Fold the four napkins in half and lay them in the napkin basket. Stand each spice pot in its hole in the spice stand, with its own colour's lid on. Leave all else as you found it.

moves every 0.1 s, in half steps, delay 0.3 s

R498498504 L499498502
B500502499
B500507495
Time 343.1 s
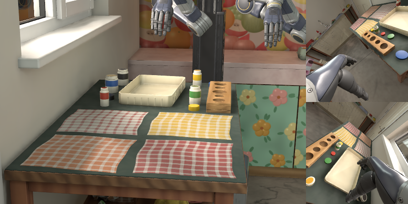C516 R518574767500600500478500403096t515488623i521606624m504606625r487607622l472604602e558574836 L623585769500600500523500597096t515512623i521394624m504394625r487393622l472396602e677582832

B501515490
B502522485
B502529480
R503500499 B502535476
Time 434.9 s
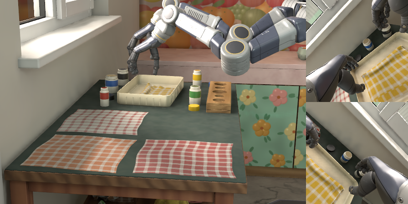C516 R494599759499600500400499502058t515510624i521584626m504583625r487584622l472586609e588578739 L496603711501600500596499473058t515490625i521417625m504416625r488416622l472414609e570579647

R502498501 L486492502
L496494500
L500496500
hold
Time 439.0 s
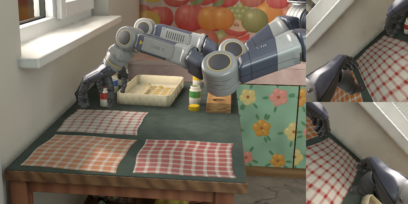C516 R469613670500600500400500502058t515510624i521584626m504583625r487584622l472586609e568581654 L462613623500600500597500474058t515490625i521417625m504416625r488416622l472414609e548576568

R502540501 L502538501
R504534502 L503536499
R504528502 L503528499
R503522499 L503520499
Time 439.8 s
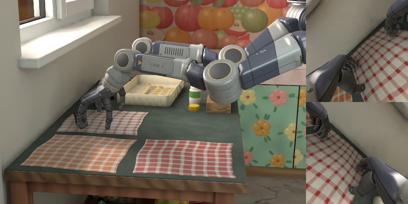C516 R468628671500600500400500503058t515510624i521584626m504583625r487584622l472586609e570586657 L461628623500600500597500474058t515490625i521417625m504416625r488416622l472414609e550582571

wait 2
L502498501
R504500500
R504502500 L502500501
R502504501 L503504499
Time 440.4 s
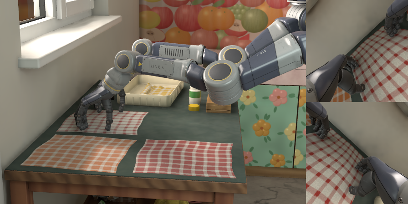C516 R467629671500600500400500503058t515510624i521584626m504583625r487584622l472586609e570586657 L461629623500600500597500474058t515490625i521417625m504416625r488416622l472414609e551583571

R502504501 L504504500
R504506502 L503504499
L502506501500502500500m500501501
Rt500501500
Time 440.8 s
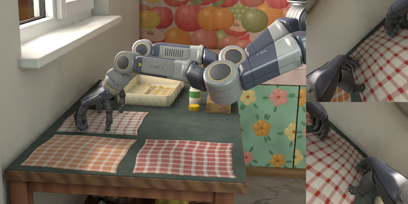C516 R467629671499600500400499503058t515510624i521584626m504583625r487584622l472586609e570587657 L461629623500600500597500474058t515490625i521417625m504416625r488416622l472414609e551583571

R502508501 L502508501500500500500
hold
hold
Rm500501500
Lm501500500
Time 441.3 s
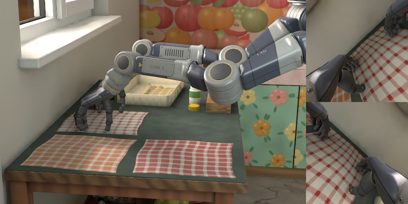C516 R468629671499600500400499503058t515510624i521584626m504583625r487584622l472586609e570587658 L460629623499600500596501474058t515490625i521417625m504417625r488416622l472414609e551583571

hold
Lm501499500
Rt500502500 Lt500499499
Ri500500499
hold
Rt500506500i500495499m500495500r500495500l500495500 L504506500t500494500i500505500m500504500r500505500l500506500
Ri500494500 Lt500493501
Rr500495500l500495500 Lr500505500
Rt500501500i500496501m500495500r500495500l500495500 L502508501i500505500m500505500r500505500l500505500
Ri500496500m500495500r500495500l500495500 Li500505500m500504500r500505500l500505500
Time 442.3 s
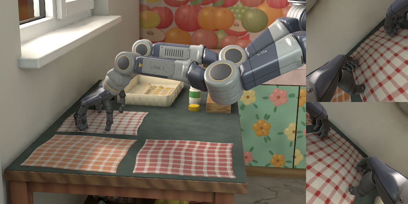C516 R468629671499600500400499503058t515510624i521583625m504583625r487583622l472585609e570586658 L461630623499600500596501474058t515490624i521418625m504417625r488417622l472415609e551583571

Ri500496500m500495500r500495500l500495500 Lt500499500m500504501r500505500l500505500
Ri500495500m500495500r500494500l500495500 L503508499i500505500m500504500r500505500l500505500
Ri500496500m500495500r500494500l500495500 Lm500505500r500505500l500505500
Ri500495500m500495500r500494500l500495500 Lt500499500i500504500r500505500l500505500
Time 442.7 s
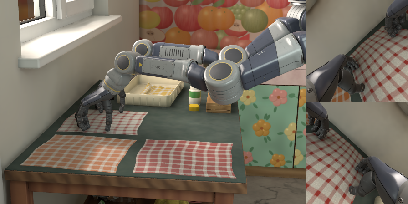C516 R468629671499600500400499503053t515510624i521577625m504579625r487577622l472577609e570586658 L461629624500600500596500474051t515489625i521424625m504421625r488424622l472423609e551583571

Ri500495500m500495500r500494500l500495500 Li500504500m500505500r500505500l500505500
Ri500495500m500495500r500494500l500495500 Li500504500m500505500r500505500l500505500
Ri500495500m500499500r500494500l500495500 Li500504500m500505500r500505500l500505500
Ri500495500r500494500l500495500 Li500504500m500501500r500506500l500505500
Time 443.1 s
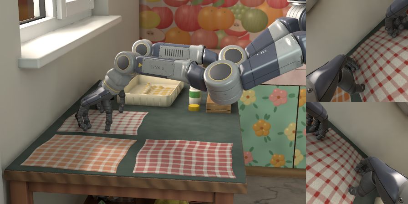C516 R467629671499600500400499503051t515509624i521572625m504576625r487570622l472571609e570586658 L460629624499600500596501473049t515490625i521429625m504423625r488430622l472429609e551583571

Ri500495500r500494500l500495500 Li500504500r500506500l500505500
Ri500495500r500494500l500495500 Li500504500r500506500l500505500
R504510500i500495500r500494500l500495500 Li500504500r500506500l501505500
Ri500494500m500499500r500494500l500494500 Li500504500m500501500r500506500l501505500
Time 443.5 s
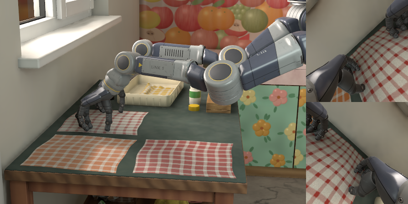C516 R467629671499600500400499503047t515509624i521566625m504576626r487562622l472565609e570587658 L460629624499600500596501473046t515490625i521434625m504424626r488436622l472435609e551583571

Ri500495500r500494499l500494500 Li500505500r500506500l500505500
Rt500509500i500496499m500498500r500507499l501505500 Li500506500r500506500l500505500
R507510499t501514499i500493497m500496499r500508500l501506500 Li500504500r500506500l500505500
R507508499t501515499i500492497m500495499 Lt501490500i499504499m500502500r500491500l500492500
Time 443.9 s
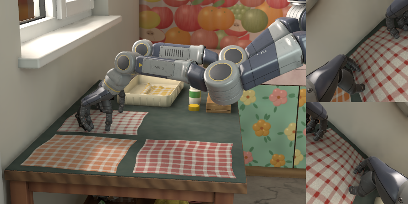C516 R467629671498600500400498503044t515510624i521563626m504575626r487555622l472559609e570587658 L460629624499600500596501473044t515490625i521437626m504423625r488443622l473441609e551583571

Rt501513498i500491497m500495499r500501500l500500499 Lt501486499i499506498m500504500l500491500
Rt501511499r500498500l500498500 Lt501484498i499508497m500505499r500491499l500492500
Rt501511499i500497500m500497500r500497500 Lt501487498i500510497m500505499r500499500l501500500
Rt500500501i500501502m500496501r500495500l500496500 Lt501488498m500504499r500502500
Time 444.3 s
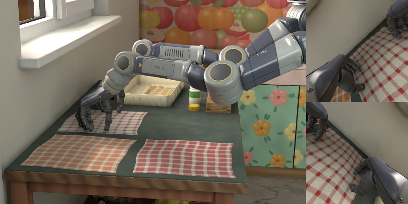C516 R468629671499600500400499503032t515517624i521557624m504572625r487561622l473563609e570587658 L460629624499600501596502474041t515487625i521439626m504424625r487448622l472445609e551583571

Ri500501502r500495500l500495500 Lr500503500l500503500
R500508500i500499501m500496500r500494500l500495500 Lt500490499i500502500m500503500
Ri500496500m500495500r500495500l500495500 Lr500502500l500502500
Ri500495500m500495500r500494500l500495500 Li500502500
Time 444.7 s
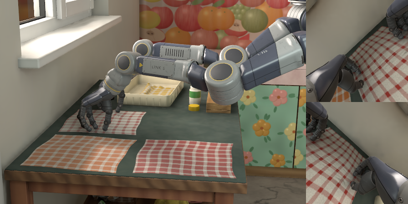C516 R468629671500600500400500503022t515523624i521553624m504568625r487558622l473560609e570587658 L461629623500600500596500473024t516478624i521448623m504430625r487440622l473439609e551583571

R502510501i500496500m500495500r500494500l500495500 Lt500491498i500503500m500504500r500502500l500502500
Ri500495499m500495500l500495500 Lr500502500l500502500
Rm500494500 Li500503500m500504500r500503500l500502500
Rm500494500 Lt500496500i500502500m500504500l500503500
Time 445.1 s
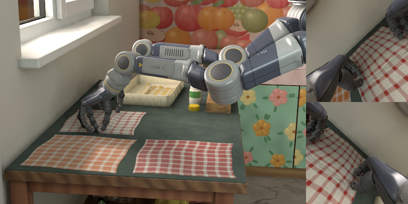C516 R468629671499600500400499503021t515521624i521551625m504563625r487551622l472554609e570586658 L461629624500600500596500473019t515475624i521450623m504431625r487443622l473441609e551583571

Rt500509499m500498499r500501500l501500500 Li500502500r500502500
R502498501500500500500t501515498i499497499m500497499 L502498501500500500500t499503503i500498502m500499501r500504500l500503500
Rt501518497i499495498m500496498r500500499 Lt500500502i500500501r500505500l500506500
Rm500496499 Lt500498501r500506500
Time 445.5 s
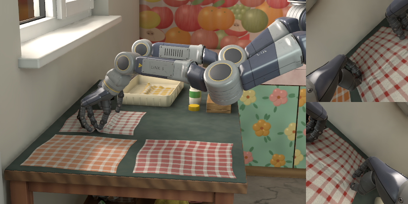C516 R467629671499600500400499503018t515519625i521547624m504559626r487547622l472549609e570586658 L460630624499600501596501473008t516466622i521453624m504434625r487446622l472443609e551583571

Rt500508498 Lt500494500
Rm500498500 Lt500494500
Rr500500501 Lt500493500
Rt501506499m500499500 Lt500492500l500501500
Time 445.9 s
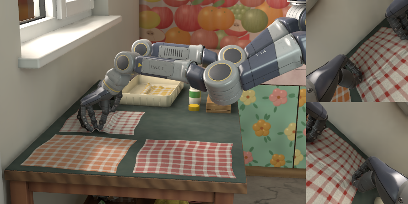C516 R467629671499600500400499503001t515534623i520544623m504556624r487547621l473549609e570586658 L460629624499600500596501473009t515467624i521452625m504434625r487451622l472449610e551583571

R502498501m500499500 L503498499t500491499
R502492501t501506499 L503494499t500490499
R502486501t501507499m500499500 L500490500m500501500r500496500l500498500
R504484500 L502484501t501492497i500504498m500502499l500495500
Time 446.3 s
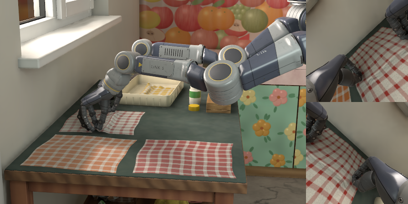C516 R467629671499600500400499503000t515534623i520544624m504554624r487547622l473549609e570586658 L460629624499600501596501473006t515464626i521453625m504433625r487453622l472451609e551583571

R504486500m500499499 L504484502t502488495i499507497m500503499l500496500
R503486499t501507498m500498500 L503486499t502485495i499508497m500505499r500501500l500499500
L503492499
Ri500499499m500499500r500504500l499502500
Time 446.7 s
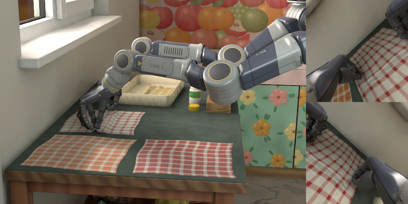C516 R467627671499600500400499503000t515535624i521545624m504553624r487547622l473549609e569586657 L460628624499600501596501473002t514459626i521450625m504434625r487450622l472450609e550582571

Ri500499499l500503500 Lt503488496i499504498r500499500l500499500
Rt501505498i500501500m500501500r500505500l499505500 Lt503491496i499502499m500499500r500497500l500497500
Rt500496500i501512502m500511502r499513501l498509501 Lt502504499i500492501m500493501r499487501l498490501
Rt500484501i501524503m500518502r500522501l498522501 Lt502522500i500477501m500485501r500477501l499477501
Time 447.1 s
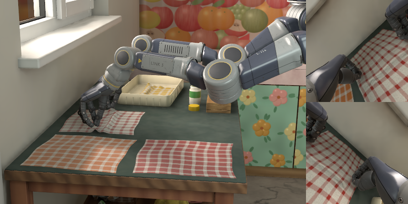C516 R467625671499600500400499503000t515536624i521546624m504551624r487547622l473550609e569585657 L460626624499600501596501473000t513457625i522451625m504439624r487451622l472448609e550582571

Rt500478501i500532501m500521501r500524500l500523501 Lt502529500i501473501m500483501r500476500l500474500
Rt500481501m500516500r501516499l501521499 Li500477499m500487500
Rm500513500r501511499l502511499 Li500486498r500489499l501489499
Ri500505499m500508500l501507499 Ll501496499
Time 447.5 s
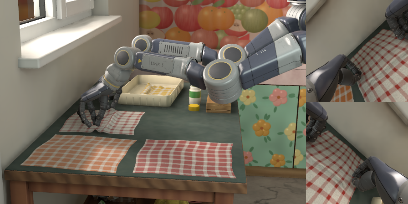C516 R467625671499600500400499503010t515532624i521555626m504560626r487561623l471560610e569585657 L460626624499600501596501473008t514462624i521445627m504432625r487439623l470438610e550582571

Rr500504500
hold
hold
hold
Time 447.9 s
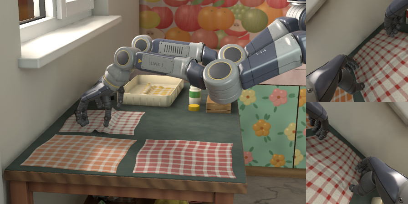C516 R467625671499600500400499503050t515514625i521579626m504578626r488579622l472581610e569585657 L460626624499600501596501473051t515486624i521421625m504420625r487421622l472418610e550582571

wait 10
R504502502 L504502500
R504508502 L504506500
R504510502 L504508500500498500500
R504510502 L504508500
R504510502500498500500 L504506502
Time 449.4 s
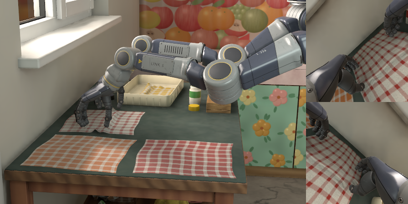C516 R467626671499600500400499503052t515513625i521580625m504580626r488581622l472583610e569585657 L460627624499600501596501473052t515487624i521420625m504419625r487419622l472418609e550582571

R504508502 L502504501
L503502499
L504500500
R504498500
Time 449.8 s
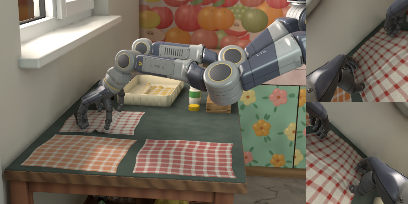C516 R467629671499600500400499502052t515513625i521580625m504580626r488581622l472583610e570586658 L461628624499600501597501474052t515487624i521420625m504419625r487419622l472418609e551583571

hold
hold
hold
hold
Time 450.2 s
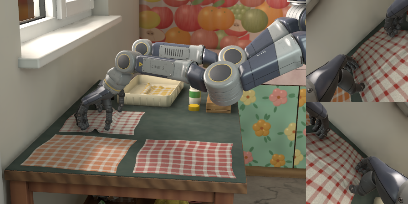C516 R467629671499600500400499502052t515513625i521580625m504580626r488581622l472583610e570587658 L461629624499600501597501474052t515487624i521420625m504419625r487419622l472418609e551583571

R502500501 L502500501
R502504501 L503504499
R502506501 L503506499
R504508500 L502506501
L502508501
R502510501
hold
